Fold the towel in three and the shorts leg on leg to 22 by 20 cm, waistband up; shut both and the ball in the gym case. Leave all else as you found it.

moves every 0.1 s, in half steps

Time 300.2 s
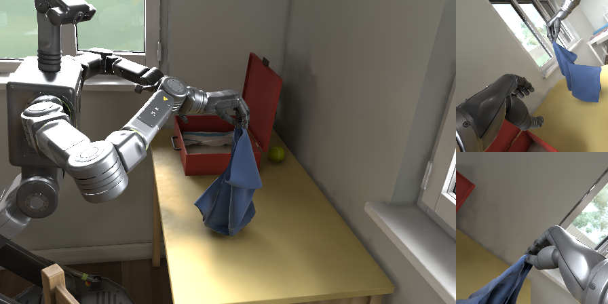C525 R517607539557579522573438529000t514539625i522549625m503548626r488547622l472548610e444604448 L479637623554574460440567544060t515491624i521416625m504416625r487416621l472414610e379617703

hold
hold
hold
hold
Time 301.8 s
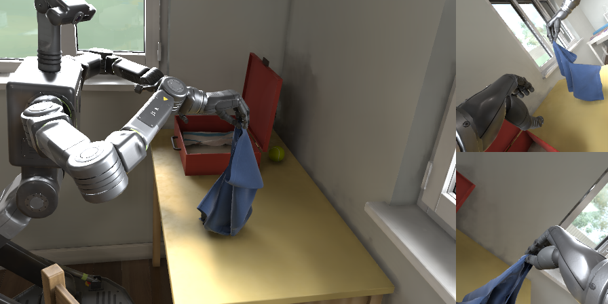C525 R517607539557579522573438529000t514539625i522549625m503548626r488547622l472548610e444604448 L479637623554574460440567544060t515491624i521416625m504416625r487416621l472414610e379617703

hold
hold
hold
R500488500500498500500
R499480502
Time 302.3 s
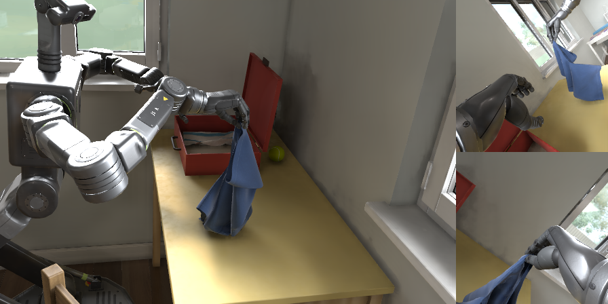C525 R517607539557579523573439530000t514539625i522549625m503548626r488547622l472548610e444603448 L479637623554574460440567544060t515491624i521416625m504416625r487416621l472414610e379617703

R497468503501498498500e501484503
R497464503
R497456503501500496500
R496454505503498497500
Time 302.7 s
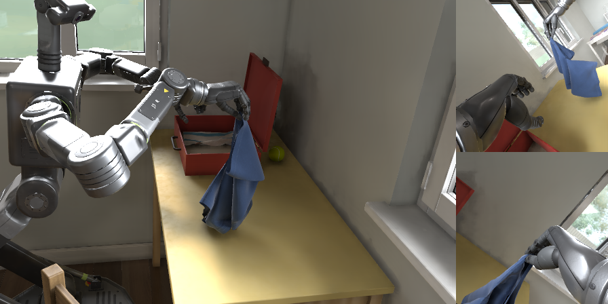C525 R517600539558578523572438530000t514539625i522549625m503548626r488547622l472548610e445601449 L479637623554574460440567544060t515491624i521416625m504416625r487416621l472414610e379617703

R496450505
R496452505501498498500
R496452505501498496500
R496452505
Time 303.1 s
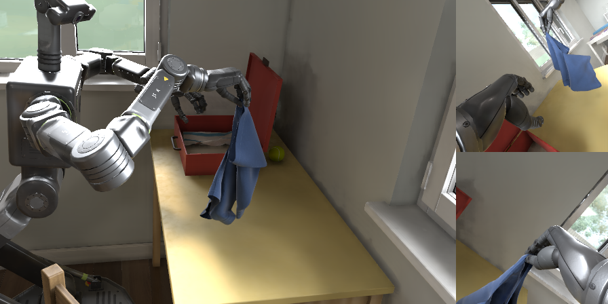C525 R517591541559577525570436530000t514539625i522549625m503548626r488547622l472548610e446598451 L479637623554574460440567544060t515491624i521416625m504416625r487416621l472414610e379617703

R496452505
R496450505501498496500
R499454504e502478507
R499460504503498497500
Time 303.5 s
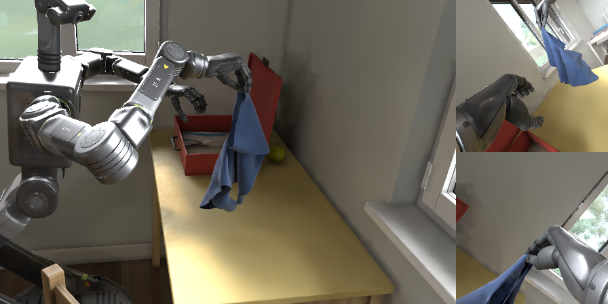C525 R516582542560575526569434531000t514539625i522549625m503548626r488547622l472548610e448594452 L479637623554574460440567544060t515491624i521416625m504416625r487416621l472414610e379617703

R497466503
R495476503
R497484501
hold
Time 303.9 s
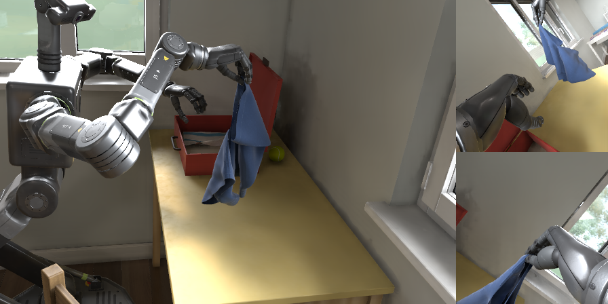C525 R516577542561575527568434530000t514539625i522549625m503548626r488547622l472548610e448592454 L479637623554574460440567544060t515491624i521416625m504416625r487416621l472414610e379617703

hold
hold
hold
hold
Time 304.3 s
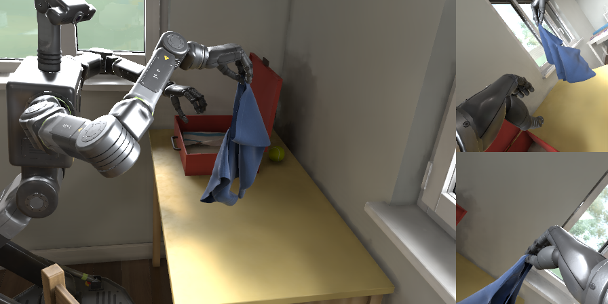C525 R516577542561575527568433530000t514539625i522549625m503548626r488547622l472548610e448592454 L479637623554574460440567544060t515491624i521416625m504416625r487416621l472414610e379617703

hold
hold
hold
hold
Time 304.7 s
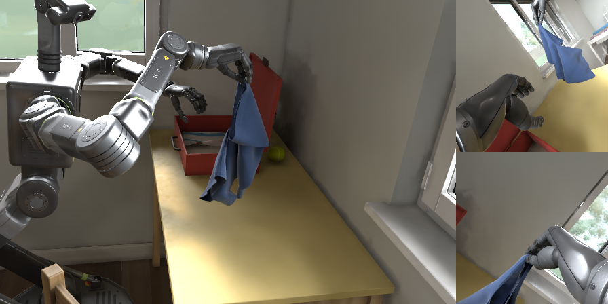C525 R516577542561575527568433530000t514539625i522549625m503548626r488547622l472548610e448592454 L479637623554574460440567544060t515491624i521416625m504416625r487416621l472414610e379617703

hold
hold
hold
hold
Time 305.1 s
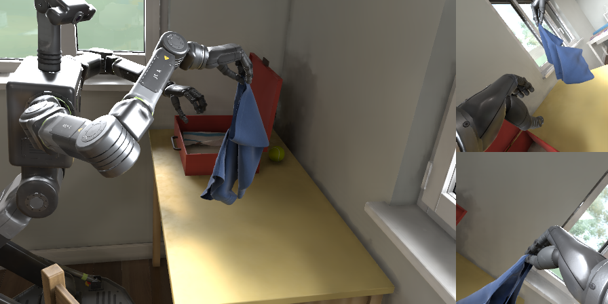C525 R516577542561575527568433530000t514539625i522549625m503548626r488547622l472548610e448592454 L479637623554574460440567544060t515491624i521416625m504416625r487416621l472414610e379617703

hold
hold
hold
hold
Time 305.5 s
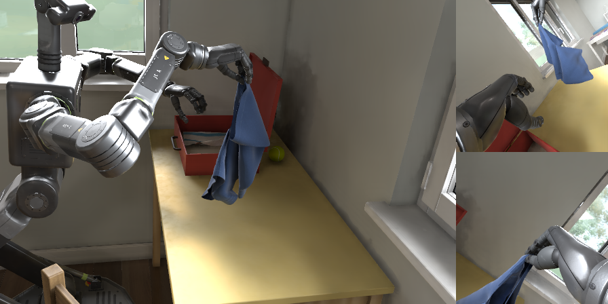C525 R516577542561575527568433530000t514539625i522549625m503548626r488547622l472548610e448592454 L479637623554574460440567544060t515491624i521416625m504416625r487416621l472414610e379617703

hold
hold
hold
hold
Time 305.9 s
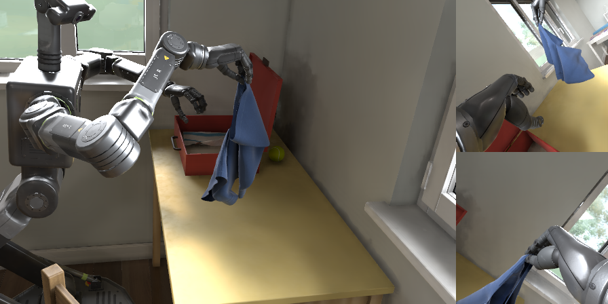C525 R516577542561575527568433530000t514539625i522549625m503548626r488547622l472548610e448592454 L479637623554574460440567544060t515491624i521416625m504416625r487416621l472414610e379617703

hold
hold
hold
hold
